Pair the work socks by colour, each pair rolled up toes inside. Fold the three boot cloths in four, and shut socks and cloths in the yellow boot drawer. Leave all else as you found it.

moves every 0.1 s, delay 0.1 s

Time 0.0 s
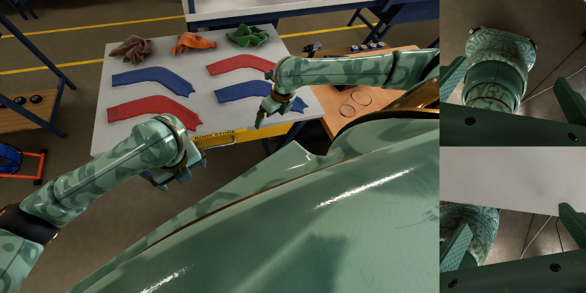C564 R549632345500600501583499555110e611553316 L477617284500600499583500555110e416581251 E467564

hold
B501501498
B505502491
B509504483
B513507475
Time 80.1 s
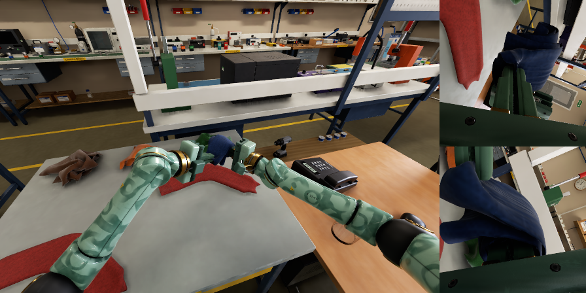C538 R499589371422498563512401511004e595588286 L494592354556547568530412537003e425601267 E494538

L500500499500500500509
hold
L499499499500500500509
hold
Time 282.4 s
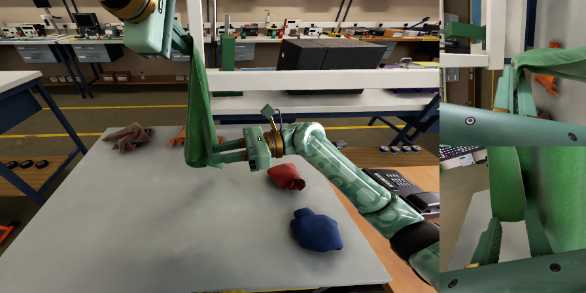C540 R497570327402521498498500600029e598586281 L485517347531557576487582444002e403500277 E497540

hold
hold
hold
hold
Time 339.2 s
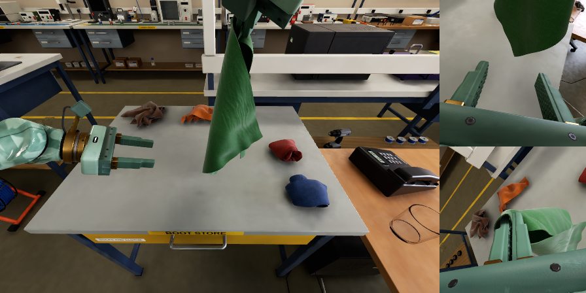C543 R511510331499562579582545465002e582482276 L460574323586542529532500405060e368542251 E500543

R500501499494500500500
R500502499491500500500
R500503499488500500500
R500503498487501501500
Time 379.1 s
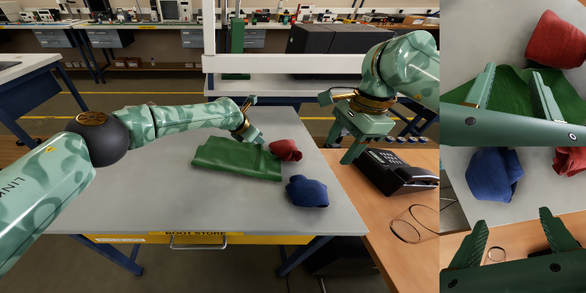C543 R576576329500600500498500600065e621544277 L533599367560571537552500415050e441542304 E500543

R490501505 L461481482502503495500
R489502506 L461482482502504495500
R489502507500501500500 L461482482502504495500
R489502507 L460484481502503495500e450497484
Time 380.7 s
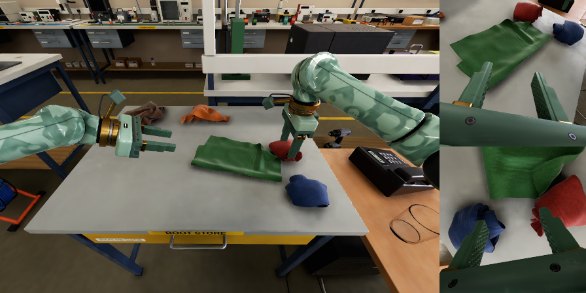C543 R552588345500600499499501600065e600552294 L467575335582546533537500407050e373545263 E500543

R490507507 L479495488501502497500
R495504504 L490498494
L497499498
hold
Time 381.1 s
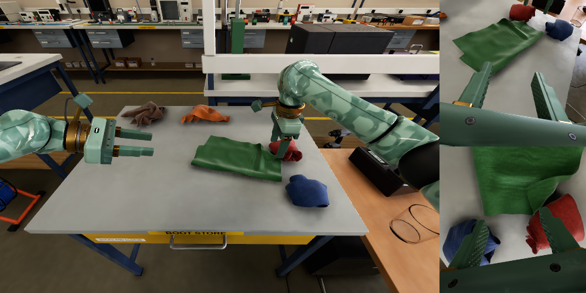C543 R547592348500600500499500600065e594554296 L457573330585542532535500406050e369546253 E500543

hold
hold
B502500500
B506500500
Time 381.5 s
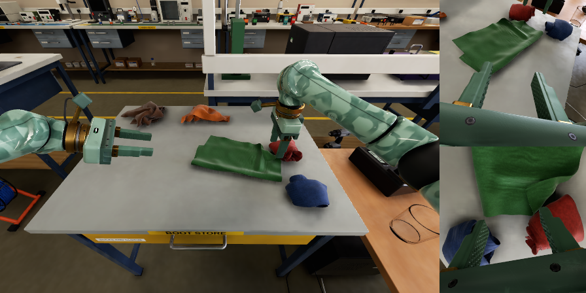C543 R547592348500600500499500600065e594554296 L457573330585542532535500406050e369546253 E500543

B510500500
B514500500
B517500500
B519500501
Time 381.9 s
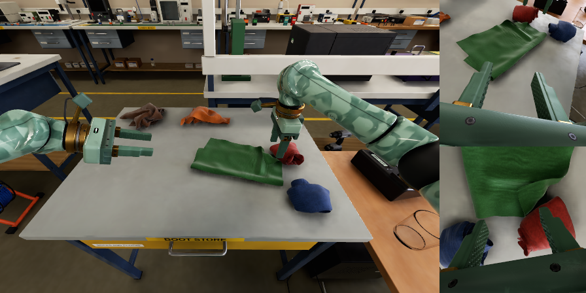C543 R547592348500600500499500600065e594554296 L457573330585542532535500406050e369546253 E500543

B520500501
B521500500
B520500500
B518500500
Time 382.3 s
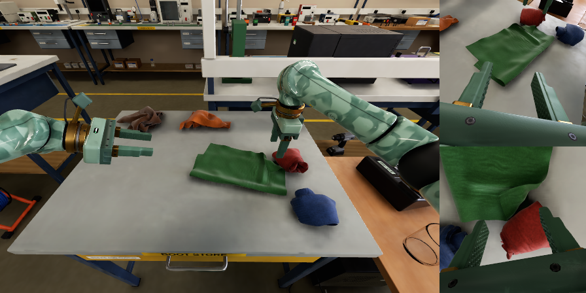C543 R547592348500600500499500600065e594554296 L457573330585542532535500406050e369546253 E500543

B516500500
B513500501
B509500501
hold
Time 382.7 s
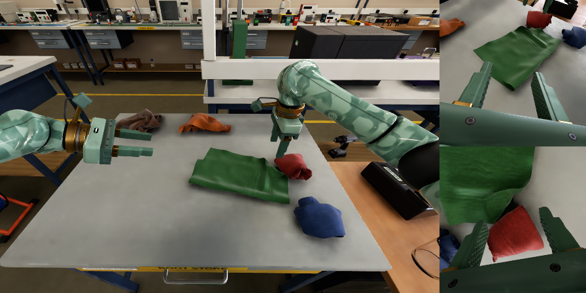C543 R547592348500600500499500600065e594554296 L457573330585542532535500406050e369546253 E500543

hold
hold
hold
hold
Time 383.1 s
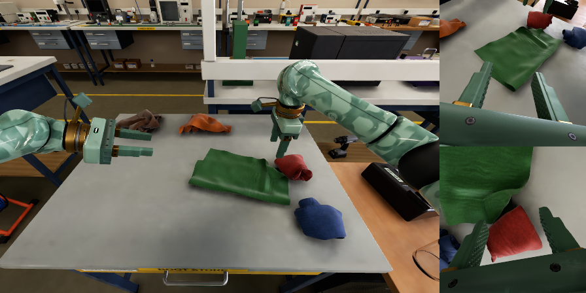C543 R547592348500600500499500600065e594554296 L457573330585542532535500406050e369546254 E500543

hold
R499499500500504500477
R499500500500508500500
R498500501500512500500
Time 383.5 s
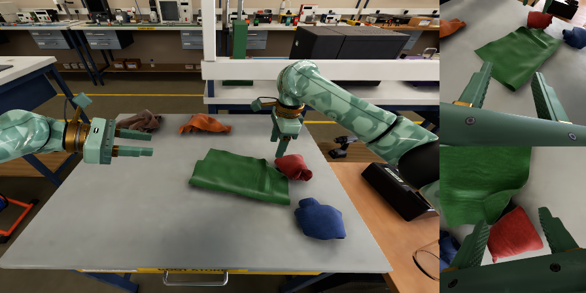C543 R546592348500600500505500600042e594554296 L457573330585542532535500406050e369546253 E500543

R498500501500515500500
R497500501500516500500
R498500501500516500500
R498500501501516500500
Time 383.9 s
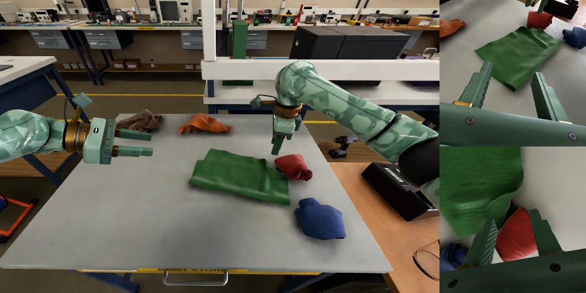C543 R545593349500600500528500596042e593552297 L457573330585542532535500406050e369546253 E500543

R498501501500517500500
R498501501500516500500
R497502502500516500500
R497502501500516500500
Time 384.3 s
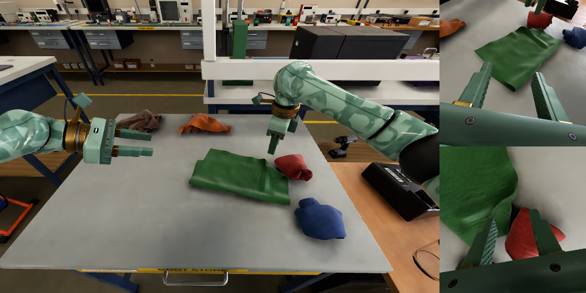C543 R545593350500600500549500587042e593551297 L457573330585542532535500406050e369546253 E500543

R498502501500516500500
R499502501500516500500
R498503501501516500500
R498503501501516500500
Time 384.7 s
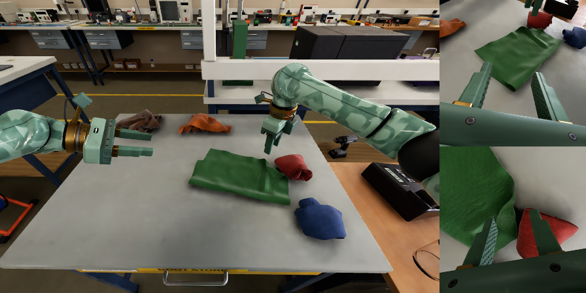C543 R544595351500600500569500573042e592550298 L457573330585542532535500406050e369546253 E500543

R498503501500516500500
R498503502500516500500
R498503502500516500500
R498504501500517500500
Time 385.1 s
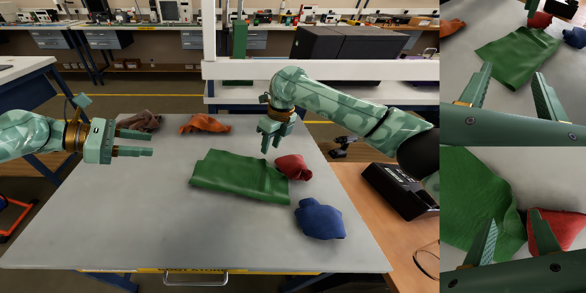C543 R543597352500600500586500551042e591549298 L457573330585542532535500406050e369546253 E500543

R498504501500516501500e498503500
R497504501500516501500e498504500
R498505501500516500500
R498505501501516499500
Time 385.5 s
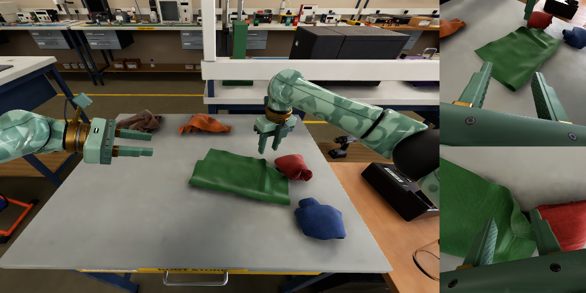C543 R541598352500600499595501531042e590550299 L457573330585542532535500406050e369546253 E500543

R498505501501516500500
R498507501500516500500
R498509502500516500500
R498511502500516500500
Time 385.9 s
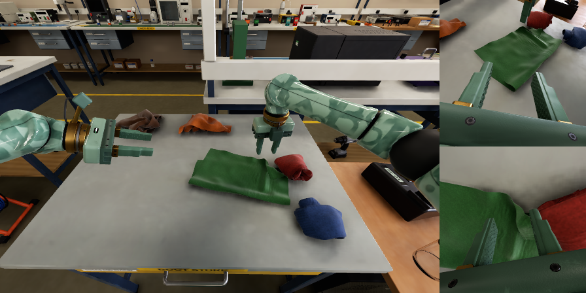C543 R541602353500600500600500507042e589550299 L457573330585542532535500406050e369546253 E500543

R499514501500516500500
R499519500500511500500
R500522500501505500500
R500519499
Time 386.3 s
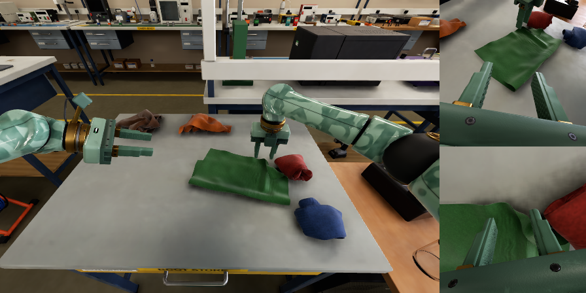C543 R540609354500600500599500487042e588552299 L457573330585542532535500406050e369546253 E500543

R500513499
R500507500500500500500
hold
hold
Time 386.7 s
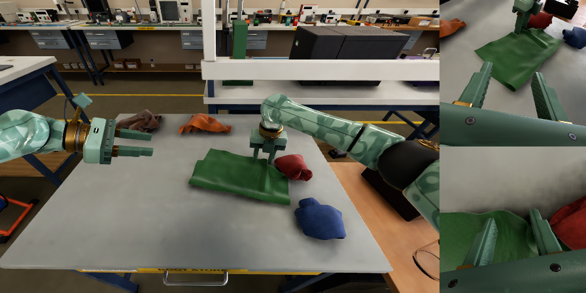C543 R540614354500600500599500486042e587556299 L457573330585542532535500406050e369546253 E500543

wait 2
R500500499
R500501499
R501502499
R501502500
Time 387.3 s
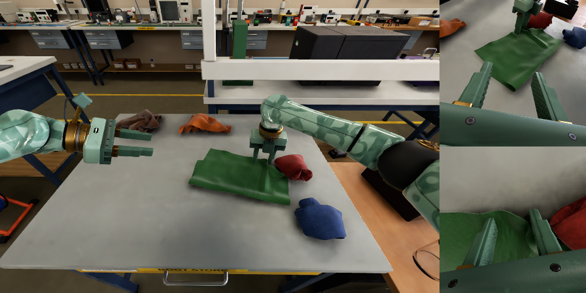C543 R540614354500600500599500487042e587556299 L457573330585542532535500406050e369546253 E500543

R500501500
R500501499
R500500499
hold
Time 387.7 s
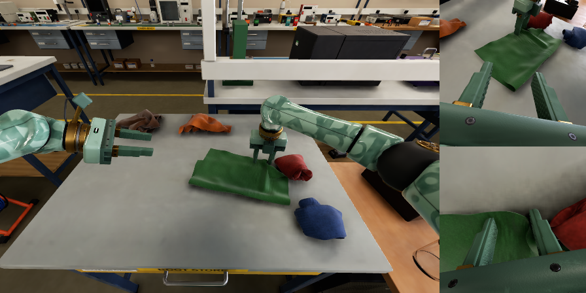C543 R540615354500600500599500487042e587556298 L457573330585542532535500406050e369546253 E500543

hold
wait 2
R500500499500500500493
R500501499
R500501500500500500493
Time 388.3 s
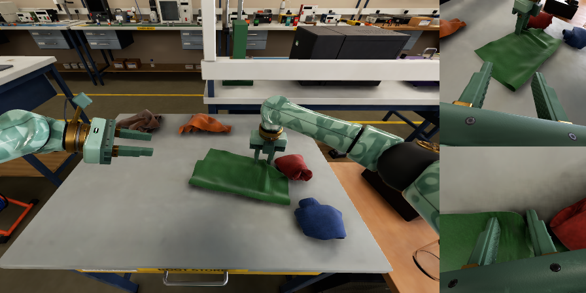C543 R540615353500600500599500487035e587556298 L457573330585542532535500406050e369546253 E500543

R500502500
R500502500500500500493
hold
R501501499500500500493
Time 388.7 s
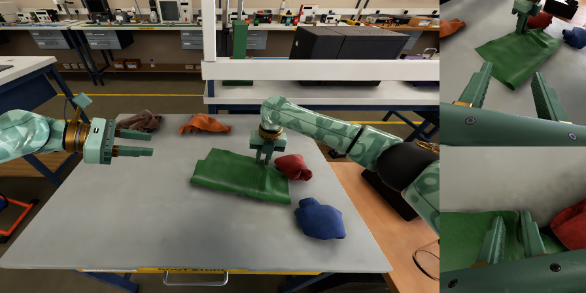C543 R540615354500600500599500487021e587557299 L457573330585542532535500406050e369546254 E500543

hold
R500501500500500500495
hold
R500501499500500500497
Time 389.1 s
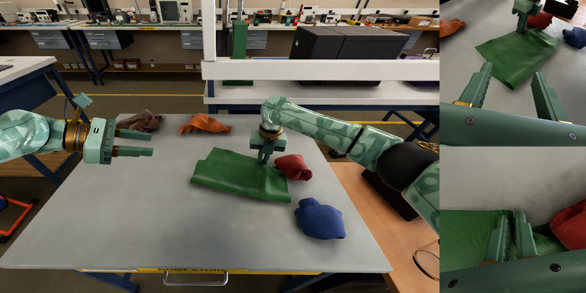C543 R540615354500600500599500487009e587557299 L457573330585542532535500406050e369546254 E500543

hold
R500501499500500500497
hold
hold
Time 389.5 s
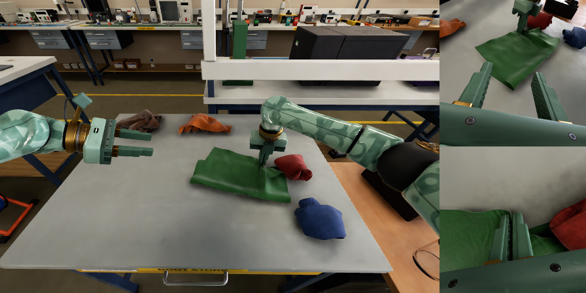C543 R540615354500600500599500487003e587557299 L457573330585542532535500406050e369546254 E500543

R500502500
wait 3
R497493499500498500500
R494484498500494500500
R491473498500491500500
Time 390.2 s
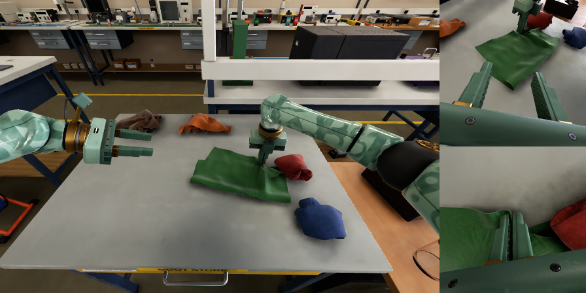C543 R539613353500600500599500489002e587556298 L457573330585542532535500406050e369546253 E500543

R489466497500489500500
R487463496500487500500
R487464496500486500500
R488464496500485500500
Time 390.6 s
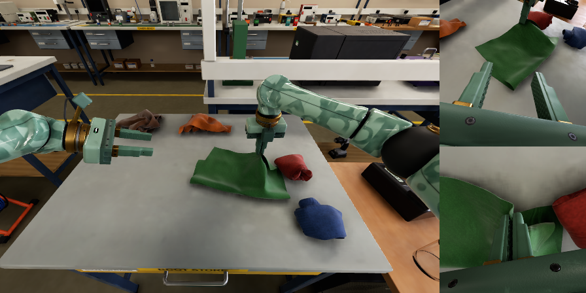C543 R534597352500600501600500510002e585547301 L457573330585542532535500406050e369546253 E500543

R488467495500485499500
R488469495501485499500
R489471495501484499500
R490473494501484499500
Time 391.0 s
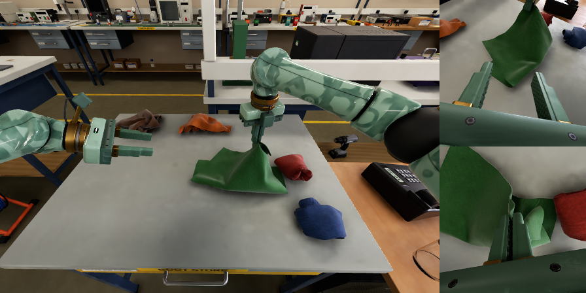C543 R529584350501600502595499533002e582540302 L457573330585542532535500406050e369546253 E500543

R489474493502484499500
R489475493502484499500
R489475493501484499500
R490476493501484499500
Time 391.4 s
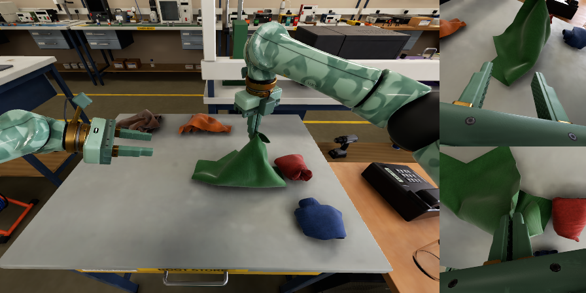C543 R525574348501600505585496552002e581535302 L457573330585542532535500406050e369546253 E500543

R491477493502484499500
R491478492502484500500
R490477492502484500500
R491477494502484499500
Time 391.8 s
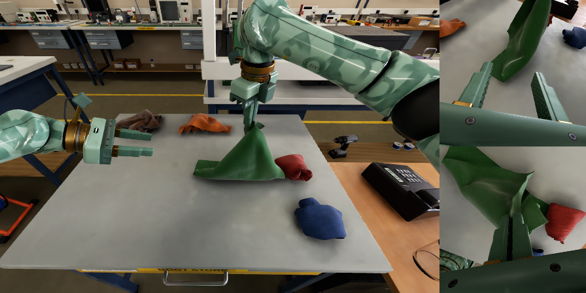C543 R520563344500600508568494573003e578529302 L457573330585542532535500406050e369546253 E500543

R492477494502484499500e492492501
R493478494501484498500
R494477495502484498500
R494477496502484498500
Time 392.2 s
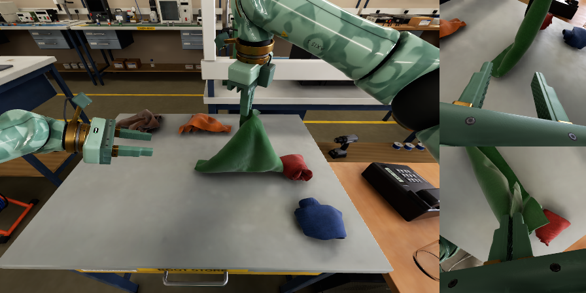C543 R517554342501599510551491586003e576526302 L457573330585542532535500406050e369546253 E500543

R494478496502484498500
R494477496502484497500e495480495
R495478496502484497500e496477494
R495477496502484497500e495480494
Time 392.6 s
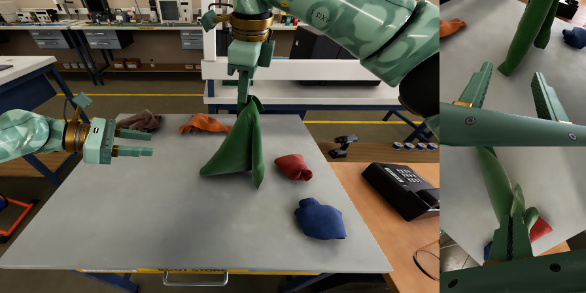C543 R514545341501599514528486595003e573519301 L457573330585542532535500406050e369546253 E500543

R495478496502484497500e494483495
R495478497502485497500e494485494
R496479497502485497500e495485494
R496478497503484498500e495483494
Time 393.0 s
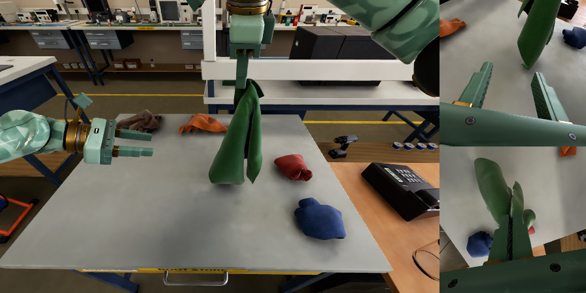C543 R512535339502599517504483598003e570511299 L457573330585542532535500406050e369546253 E500543

R496479497503484498500e495484494
R496478497502484497500
R497479497502484497500
R497480498503484497500e495488494
